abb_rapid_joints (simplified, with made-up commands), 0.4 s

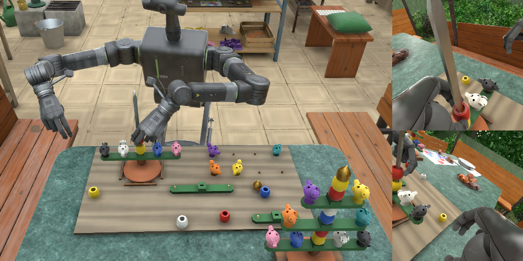R joints 95 62 -61 89 99 -67 -3, 595 -293 186, 6 24 -97, 85 50 17, 45, tips 15 17 124, 24 76 125, 6 77 125, -10 40 66, -22 39 60. L joints 109 29 -83 92 86 -56 56, 577 -27 179, -16 -44 -88, -94 34 0, 28, tips 15 -26 124, 24 -70 125, 6 -69 125, -10 -43 56, -22 -42 51. Torso joints 155. Base. Camera 1520 296 999, -77 -10 -63, -14 99 2
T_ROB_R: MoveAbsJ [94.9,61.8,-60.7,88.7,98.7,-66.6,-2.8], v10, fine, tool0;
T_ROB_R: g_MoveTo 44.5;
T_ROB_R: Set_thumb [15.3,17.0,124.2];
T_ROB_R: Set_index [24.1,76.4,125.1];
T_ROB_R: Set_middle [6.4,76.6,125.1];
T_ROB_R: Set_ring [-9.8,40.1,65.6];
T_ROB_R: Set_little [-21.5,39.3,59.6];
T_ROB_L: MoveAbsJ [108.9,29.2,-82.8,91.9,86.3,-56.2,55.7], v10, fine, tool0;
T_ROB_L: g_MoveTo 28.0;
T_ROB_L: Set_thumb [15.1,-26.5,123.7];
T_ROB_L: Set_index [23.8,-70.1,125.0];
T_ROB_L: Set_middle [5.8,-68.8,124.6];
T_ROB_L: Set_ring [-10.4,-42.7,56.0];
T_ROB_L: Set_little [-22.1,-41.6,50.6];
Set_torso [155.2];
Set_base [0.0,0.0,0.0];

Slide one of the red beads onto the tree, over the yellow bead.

T_ROB_R: Set_thumb [15.4,16.9,124.2];
T_ROB_R: Set_index [24.1,76.5,125.1];
T_ROB_R: Set_middle [6.5,76.7,125.1];
T_ROB_R: Set_ring [-9.8,40.1,65.7];
T_ROB_R: Set_little [-21.3,39.4,59.6];
T_ROB_L: MoveAbsJ [107.6,29.4,-83.3,92.4,85.0,-55.1,56.0], v40, fine, tool0;
T_ROB_L: g_MoveTo 34.0;
T_ROB_L: Set_thumb [15.0,-22.6,123.9];
T_ROB_L: Set_index [24.8,-72.8,125.0];
T_ROB_L: Set_middle [5.8,-71.5,124.6];
T_ROB_L: Set_ring [-10.6,-42.9,55.8];
T_ROB_L: Set_little [-21.5,-41.2,50.8];
